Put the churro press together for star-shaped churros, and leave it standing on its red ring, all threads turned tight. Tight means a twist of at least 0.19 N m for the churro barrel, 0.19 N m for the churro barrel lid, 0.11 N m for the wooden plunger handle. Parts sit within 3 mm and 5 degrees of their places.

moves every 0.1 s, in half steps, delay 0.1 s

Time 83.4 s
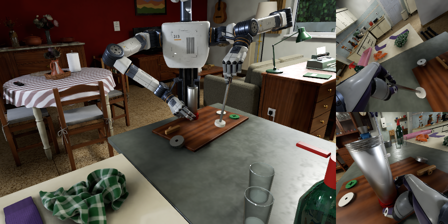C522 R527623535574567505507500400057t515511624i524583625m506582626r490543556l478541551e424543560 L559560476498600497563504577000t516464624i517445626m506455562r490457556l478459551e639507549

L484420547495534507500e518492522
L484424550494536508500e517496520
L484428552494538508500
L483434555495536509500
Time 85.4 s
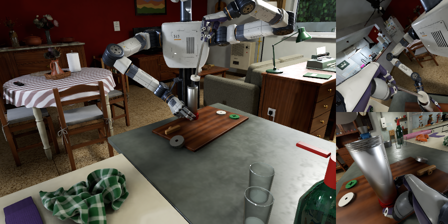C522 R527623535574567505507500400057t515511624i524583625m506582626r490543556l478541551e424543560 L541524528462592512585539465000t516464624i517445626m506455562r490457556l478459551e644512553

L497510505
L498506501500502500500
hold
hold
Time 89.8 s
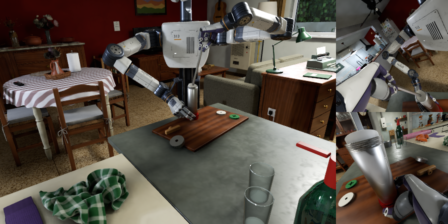C522 R527623535574567505507500400057t515511624i524583625m506582626r490543556l478541551e424543560 L538535526467594512585535460000t516464624i517445626m506455562r490457556l478459551e640517548

L472526529489500478500
L472532529488500476500
L472538529487500475500
L472542529487500475500
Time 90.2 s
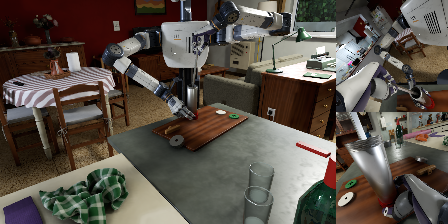C522 R527623535574567505507500400057t515511624i524583625m506582626r490543556l478541551e424543560 L533541531481598505589519458000t516464624i517445626m506455562r490457556l478459551e636513545

L476550525489500478500e468474483
L483560517493500485500
L492572509496498493500
L498584504
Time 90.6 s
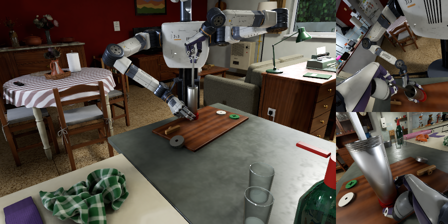C522 R527623535574567505507500400057t515511624i524583625m506582626r490543556l478541551e424543560 L529552536497600498590502457000t516464624i517445626m506455562r490457556l478459551e630508542

L501580502
L500564500e498524494
L500544500e497510497
L500526500
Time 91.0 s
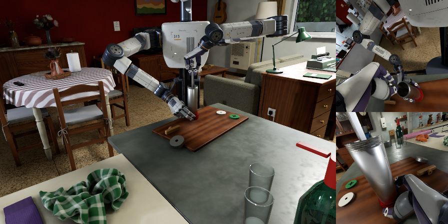C522 R527623535574567505507500400057t515511624i524583625m506582626r490543556l478541551e424543560 L528568536498600498591501458000t516464624i517445626m506455562r490457556l478459551e630515540

L500514500
L502510499t502488496i501513495
L500506500t501495499i501506498
Lt500501500i500499500
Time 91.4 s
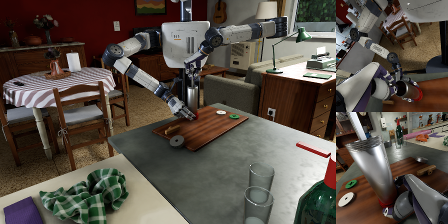C522 R527623535574567505507500400057t515511624i524583625m506582626r490543556l478541551e424543560 L528572536498600497591501458000t516464624i516445626m506455562r490457556l478459551e630516540

Lt501503500i501497500
Lt500504500i500495500
Lt500513499i499485499m500501504r500502504l500500502
Lt499510500i498487500m500500505r500501503l500501503
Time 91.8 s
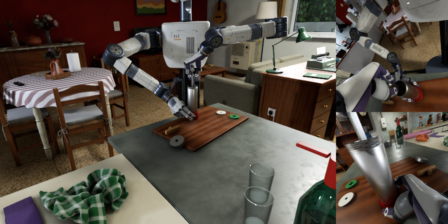C522 R527623535574567505507500400057t515511624i524583625m506582626r490543556l478541551e424543560 L528572536498600497591501458003t516467624i517443626m506455562r490457556l478459551e630516539

Lt499506500i498491500m500501508r500502507l501502506
Li499498500m500500506r500500504
Lr500500504l500500503
Lm500500502r500500502l500500502
